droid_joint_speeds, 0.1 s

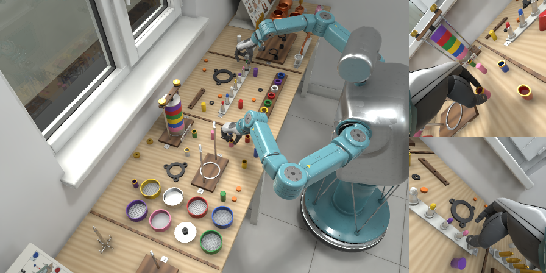R joints 122 39 -94 83 72 -68 48, 710 -218 108, 0 0 -100, 100 0 0, 24, tips 15 20 124, 15 74 126, 6 44 75. L joints 122 64 -98 118 66 -67 57, 585 268 64, 0 -1 -100, -100 6 0, 7, tips 15 -31 124, 15 -63 125, 6 -43 72. Torso joints 110. Base. Camera 257 1118 1177, 30 -57 -76, -91 -41 -5

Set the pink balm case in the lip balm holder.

[0.00, 0.00, 0.00, -0.01, 0.00, 0.00, 0.00, 0.75, 0.000, 0.000, 0.000, 0.000, 0.000, 0.000, 0.000, 0.000, 0.000, 0.09, -0.36, 0.19, 0.21, 0.13, -0.25, 0.22, 1.00, 0.000, 0.000, 0.000, -0.010, 0.001, 0.009, 0.000, 0.000, 0.000, 0.000, 0.000, 0.000, 0.00]
